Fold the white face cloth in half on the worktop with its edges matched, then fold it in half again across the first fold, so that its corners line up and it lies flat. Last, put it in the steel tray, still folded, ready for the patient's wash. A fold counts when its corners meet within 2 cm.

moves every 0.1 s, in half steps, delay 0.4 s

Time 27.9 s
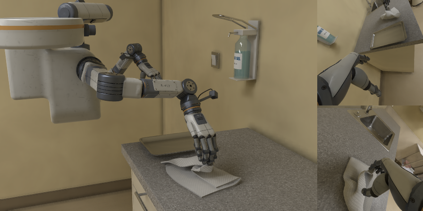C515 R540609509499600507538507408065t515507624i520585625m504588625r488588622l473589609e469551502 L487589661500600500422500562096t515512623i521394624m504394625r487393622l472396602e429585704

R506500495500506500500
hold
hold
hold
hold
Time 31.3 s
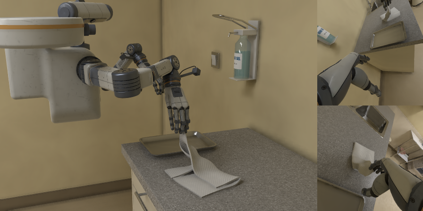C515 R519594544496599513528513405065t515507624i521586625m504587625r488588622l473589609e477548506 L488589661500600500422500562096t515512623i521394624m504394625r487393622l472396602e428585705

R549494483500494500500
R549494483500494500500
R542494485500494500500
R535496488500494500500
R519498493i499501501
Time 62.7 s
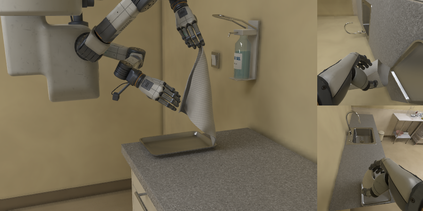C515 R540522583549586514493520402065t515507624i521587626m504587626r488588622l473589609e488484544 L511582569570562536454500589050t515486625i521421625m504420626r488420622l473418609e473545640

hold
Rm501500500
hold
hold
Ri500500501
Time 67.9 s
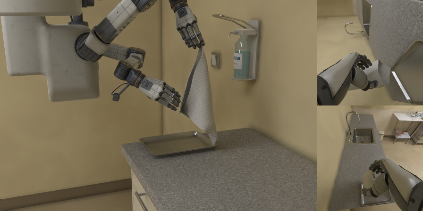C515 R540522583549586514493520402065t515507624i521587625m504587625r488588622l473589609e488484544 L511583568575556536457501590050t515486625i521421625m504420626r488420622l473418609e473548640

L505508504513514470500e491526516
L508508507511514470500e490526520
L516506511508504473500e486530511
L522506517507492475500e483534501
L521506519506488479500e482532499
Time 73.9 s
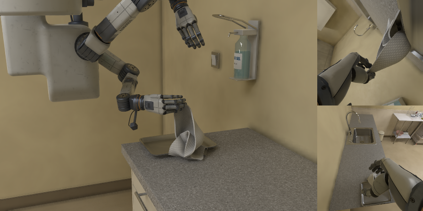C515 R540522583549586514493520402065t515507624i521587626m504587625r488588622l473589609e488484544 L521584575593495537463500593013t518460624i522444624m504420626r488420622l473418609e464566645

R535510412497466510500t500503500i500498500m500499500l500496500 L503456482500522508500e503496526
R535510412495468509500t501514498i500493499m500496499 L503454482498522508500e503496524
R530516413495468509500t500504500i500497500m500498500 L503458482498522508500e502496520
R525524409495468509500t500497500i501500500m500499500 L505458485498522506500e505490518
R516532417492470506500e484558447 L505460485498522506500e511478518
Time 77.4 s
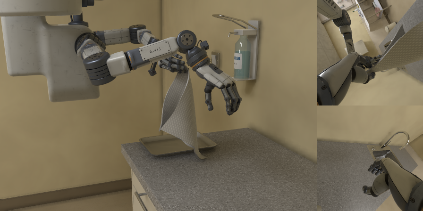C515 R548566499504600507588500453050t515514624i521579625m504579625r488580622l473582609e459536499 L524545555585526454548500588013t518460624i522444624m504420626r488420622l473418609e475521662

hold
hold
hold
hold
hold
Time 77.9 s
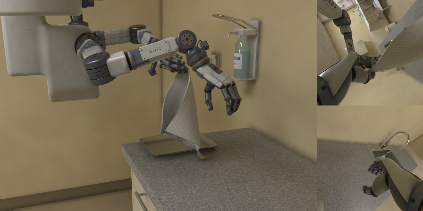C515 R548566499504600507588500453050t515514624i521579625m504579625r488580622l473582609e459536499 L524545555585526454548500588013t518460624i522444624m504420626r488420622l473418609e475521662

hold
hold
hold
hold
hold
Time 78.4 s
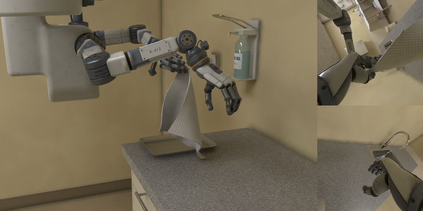C515 R548566499504600507588500453050t515514624i521579625m504579625r488580622l473582609e459536499 L524545555585526454548500588013t518460624i522444624m504420626r488420622l473418609e475521662

hold
hold
hold
hold
hold
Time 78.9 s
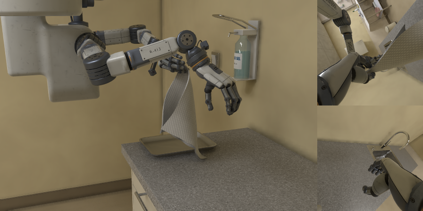C515 R548566499504600507588500453050t515514624i521579625m504579625r488580622l473582609e459536499 L524545555585526454548500588013t518460624i522444624m504420626r488420622l473418609e475521662

hold
hold
hold
hold
hold
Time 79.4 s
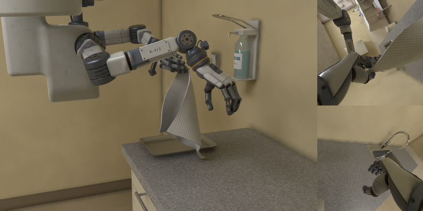C515 R548566499504600507588500453050t515514624i521579625m504579625r488580622l473582609e459536499 L524545555585526454548500588013t518460624i522444624m504420626r488420622l473418609e475521662

hold
hold
hold
hold
hold
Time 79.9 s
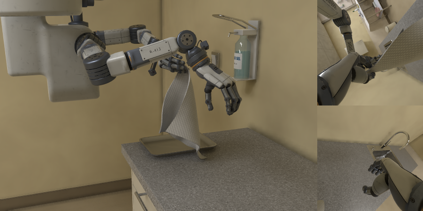C515 R548566499504600507588500453050t515514624i521579625m504579625r488580622l473582609e459536499 L524545555585526454548500588013t518460624i522444624m504420626r488420622l473418609e475521662

hold
hold
hold
hold
hold
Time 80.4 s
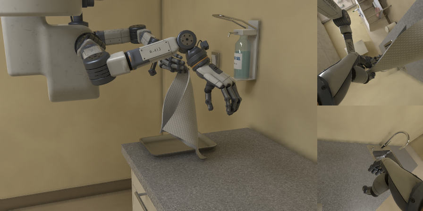C515 R548566499504600507588500453050t515514624i521579625m504579625r488580622l473582609e459536499 L524545555585526454548500588013t518460624i522444624m504420626r488420622l473418609e475521662

hold
hold
hold
hold
hold
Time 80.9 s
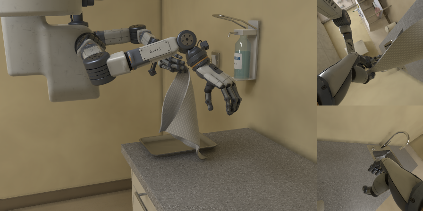C515 R548566499504600507588500453050t515514624i521579625m504579625r488580622l473582609e459536499 L524545555585526454548500588013t518460624i522444624m504420626r488420622l473418609e475521662

hold
hold
hold
hold
hold
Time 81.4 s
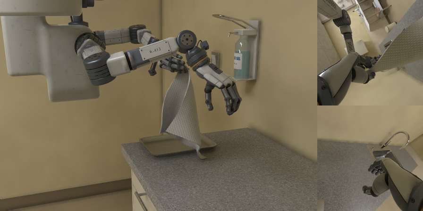C515 R548566499504600507588500453050t515514624i521579625m504579625r488580622l473582609e459536499 L524545555585526454548500588013t518460624i522444624m504420626r488420622l473418609e475521662

hold
hold
hold
hold
hold
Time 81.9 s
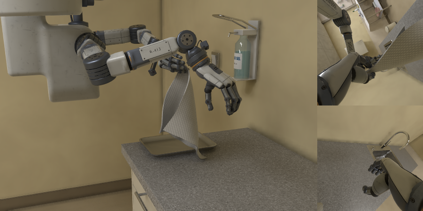C515 R548566499504600507588500453050t515514624i521579625m504579625r488580622l473582609e459536499 L524545555585526454548500588013t518460624i522444624m504420626r488420622l473418609e475521662

hold
hold
hold
hold
hold
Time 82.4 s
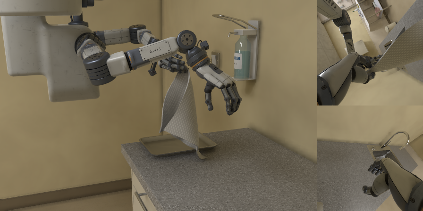C515 R548566499504600507588500453050t515514624i521579625m504579625r488580622l473582609e459536499 L524545555585526454548500588013t518460624i522444624m504420626r488420622l473418609e475521662

hold
hold
hold
R479514502505506497500t500498500i500502500m500502500r500502500l500503500
R455530503511512493500t500495500i500505500m500505500r500505500l500504500
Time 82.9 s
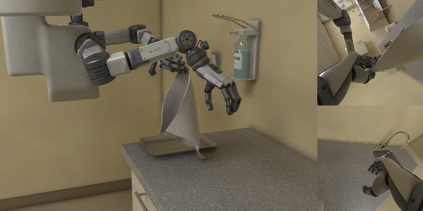C515 R548566499504600507588500453050t515514624i521579625m504579625r488580622l473582609e459536499 L524545555585526454548500588013t518460624i522444624m504420626r488420622l473418609e475521662

R438542504514518489500l500504500
R433544507514520488500
R429548506516520490500
R429548506516520490500
R429550508516520488500e416560537
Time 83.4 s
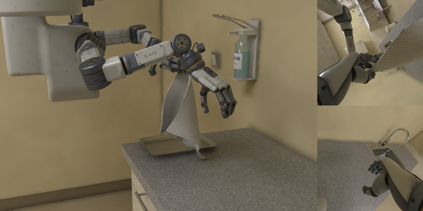C515 R542571500509599512585499447057t515511624i521583625m504583625r488583622l473585609e450545499 L524545555585526454548500588013t518460624i522444624m504420626r488420622l473418609e475521662

R428550512516520488500e411546540
R433548522516518488500e407520537
R438546532515518486500e405486526
R448540543513516485500e413438505
R455534551513514485500e436408489
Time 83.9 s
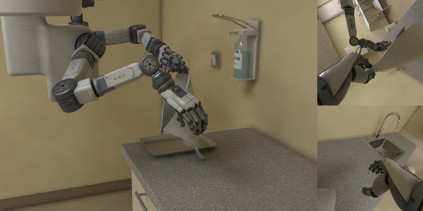C515 R523584502523594523573499431060t515509624i521584625m504584625r488585622l473587609e426561506 L524545555585526454548500588013t518460624i522444624m504420626r488420622l473418609e475521662

R458536558513514483500e456406487
R454538563515514484500e473424492
R456534562516516482500e485450495
R462528556516518480500e492476500
R480514544513514483500e503494497
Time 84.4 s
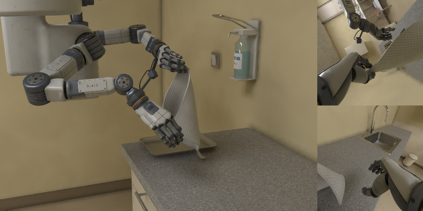C515 R509593511538588528562498421060t515509624i521584625m504584625r488585622l473587609e408550508 L524545555585526454548500588013t518460624i522444624m504420626r488420622l473418609e475521662

R503498532510508488500e529492481
R516490524505506491500e568466454
R521490521504504493500e615438438
R534486519504502493500e616456455
R550478513504502495500e578484475
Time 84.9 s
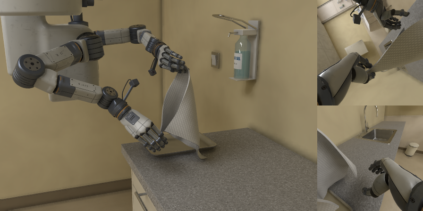C515 R500601528558575532549500413060t515509624i521584625m504584625r488585622l473587609e405539506 L524545555585526454548500588013t518460624i522444624m504420626r488420622l473418609e475521662

R549480504e547500489
R536488498e528504496
R521494498
hold
hold
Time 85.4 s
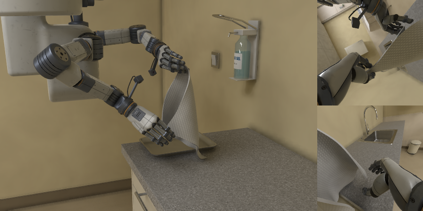C515 R508597532563571533547500412060t515509624i521584625m504584625r488585622l473587609e427530497 L524546555585526454548500588013t518460624i522444624m504420626r488420622l473418609e475521662

hold
Rt502514500i500488500
Rt502521502i502492502
Rt503525500i502486500
Rt503526497i500485498
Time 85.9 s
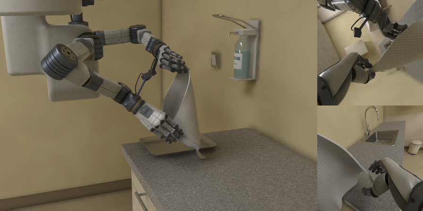C515 R513595532563571533547500411060t515509624i521584625m504584625r488585622l473587609e431531496 L524545555585526454548500588013t518460624i522444624m504420626r488420622l473418609e475521662

Ri499484497
Ri499486497
Ri499487497
Ri499486496
Ri498485495
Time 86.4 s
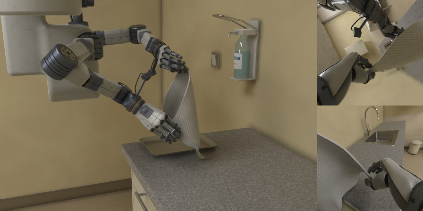C515 R513595532563570533547500411015t519543623i522562625m504584625r488585622l473587609e431531496 L524545555585526454548500588013t518460624i522444624m504420626r488420622l473418609e475521662

hold
hold
hold
hold
hold
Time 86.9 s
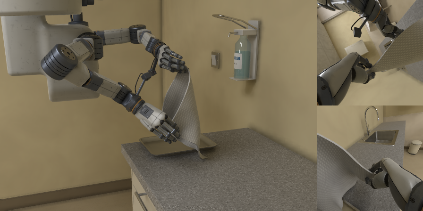C515 R513595532563570533547500411015t518541624i521558625m504584625r488585622l473587609e431531496 L524545555585526454548500588013t518460624i522444624m504420626r488420622l473418609e475521662

hold
hold
hold
hold
hold
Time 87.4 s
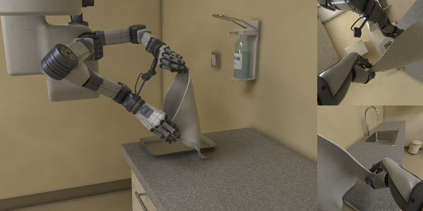C515 R513595532563570533547500411015t518541624i521558625m504584625r488585622l473587609e431531496 L524545555585526454548500588013t518460624i522444624m504420626r488420622l473418609e475521662

hold
hold
hold
Rt501504499i500492498
Rt501506498i500488495
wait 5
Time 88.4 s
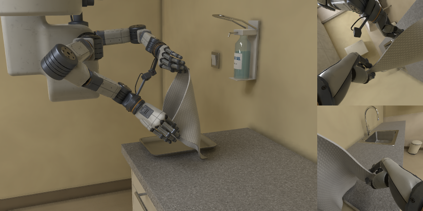C515 R513595532563570533547500411016t518540624i521557625m504584625r488585622l473587609e431531496 L524545555585526454548500588013t518460624i522444624m504420626r488420622l473418609e475521662

hold
hold
hold
R501500498e487510502
Re469528507
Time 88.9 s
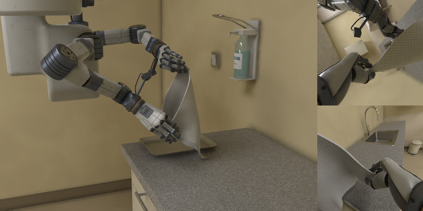C515 R513595532563570533547500411016t518540624i522557625m504584625r488585622l473587609e431531496 L524545555585526454548500588013t518460624i522444624m504420626r488420622l473418609e475521662

Re461540513
Re459544517
Re461542518
Re463542520
Re463544525
Re467542526
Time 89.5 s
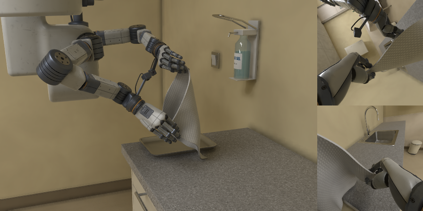C515 R513595532563571533546500411016t518540624i522557625m504584625r488585622l473587609e425536498 L524545555585526454548500588013t518460624i522444624m504420626r488420622l473418609e475521662

R501498498
R502498494498500501500 L500500500499500502500
R503496490496498505500 L499500498
R502492486496496505500 L497498497500502500500
R503490482496492507500 L495496496
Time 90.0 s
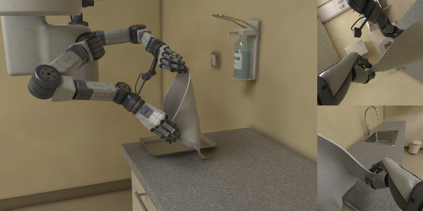C515 R513595532563570533547500412016t518540624i522557625m504584625r488585622l473587609e415548503 L524545555585526454548500588013t518460624i522444624m504420626r488420622l473418609e475521662

R506488479493490508500 L495496496500502500500
R508486473491488510500 L495496494499504502500
R509482471491488510500 L495496494501504502500
R510478467490486512500 L492494493502504501500
R510476466488484513500i499489495 L492494491500504500500
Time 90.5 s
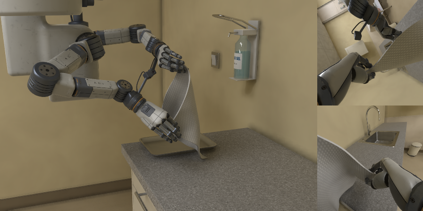C515 R514594529558574533550500413016t518540624i522557625m504584625r488585622l473587609e416543502 L524545555585526453548500588013t518460624i522444624m504420626r488420622l473418609e475520661

R513474462486482512500 L490494491499506502500
R513472462485480514500 L490494491501506502500
R514468460483478514500 L490494491502506501500
R515466458481478513500 L491494489502506501500
R516464461480478513500e518452503 L491494489501506502500
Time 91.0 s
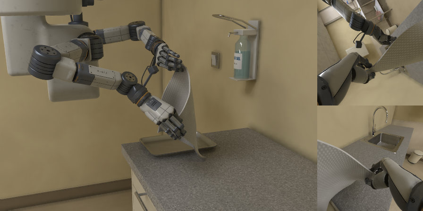C515 R516588520544584532562498422016t519539624i522556624m504584625r488585622l473587609e420527498 L521544553582527450552500585013t518460624i522444624m504420626r488420622l473418609e475516660

R516462461478476512500e510472503 L489496488501506502500
R515460463478476510500e510492501 L489496488499506502500
R515458463476476510500e507500498 L489496488499506502500
R517458465474474509500e507498498 L489498488502508501500
R516460467475474507500e513502498 L489500488502508501500
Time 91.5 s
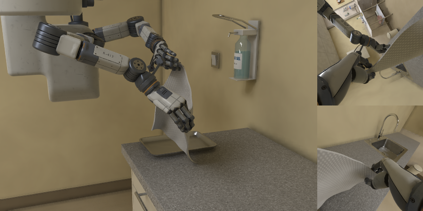C515 R519580510528593525576495435016t519539624i522556624m504584625r488585622l473587609e425514499 L519542550579529446556500583013t518460624i522444624m504420626r488420622l473418609e474511657

R513460470475474507500e509500498 L489500488501506502500
R512460472475474505500e511496499 L488498490501506502500
R512460474475474505500e511496499 L488500490502506501500
R511460476474474503500 L491500489502506501500
R510464480477476501500 L491502489499506502500
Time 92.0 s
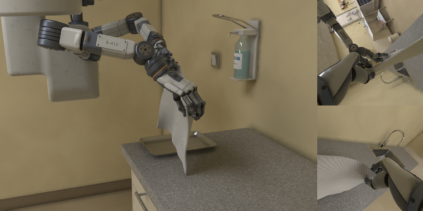C515 R524568498514599507591490459016t519539624i521556624m504584625r488585622l473587609e428512498 L515542546574531441562500578013t518460624i522444624m504420626r488420622l473418609e474507653

R510466482479478500500 L490502491499506502500
R508466486479478500500 L490502491502506501500
R506470487481480501500 L492502491502504501500
R505472489482482499500 L492502491501504502500
R505474491484484497500 L493502494499504502500e501504496
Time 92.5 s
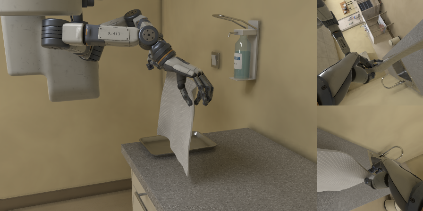C515 R526557491512599488598486484016t520539624i521556624m504584625r488585622l473587609e430511498 L512542543570532437567501575013t518460624i522444624m504420626r488420622l473418609e473505651

R504478493488486498500 L493502494500504500500e502508499
R504480495488488498500 L495502494e503508497
R501484496490490497500 L495502494502502501500e501502496
R501488496492492498500 L497500497500502500500
R501492498496494499500 L496500499500502500500
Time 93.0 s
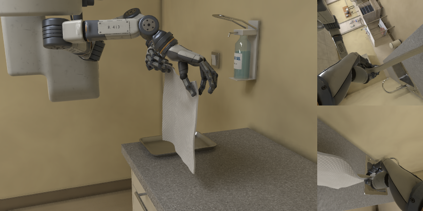C515 R528550488516595474599485503016t520539624i521556624m504584625r488585622l473587609e430511498 L510542541568534434569501572013t518460624i522444624m504420626r488420622l473418609e473504649

R502494501498496499500 L498500499
hold
hold
hold
hold
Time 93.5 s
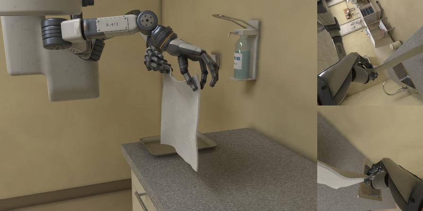C515 R529546487520593468598484513016t520539624i521556624m504584625r488585622l473587609e430511498 L509543540566534433571500570013t518460624i522444624m504420626r488420622l473418609e473505648

hold
hold
hold
hold
hold
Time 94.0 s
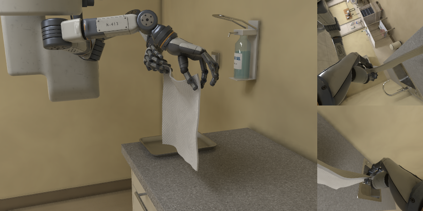C515 R529546487520593468598484514016t520539624i521556624m504584625r488585622l473587609e430511498 L509543539566534433571500570013t518460624i522444624m504420626r488420622l473418609e473505648

hold
hold
hold
hold
hold
